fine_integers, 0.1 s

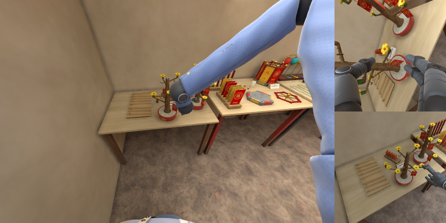R 776 -62 251, 84 -1 -54, -51 -35 -79, 78, tips 0 -51 177, 15 50 178, -15 50 178. Base. Head 3 41. Camera 140 2 720, 75 4 -66, 5 -100 0
77627,-6248,25064,-19334,13559,-10664,7814,0,-5106,17665,1517,4951,17847,-1517,4965,17805,0,0,0,526,7168

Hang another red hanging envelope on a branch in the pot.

80290,-6391,27843,-18085,15385,-8461,7846,0,-5082,17662,1517,4982,17849,-1517,4995,17807,-4,9,2,524,7169
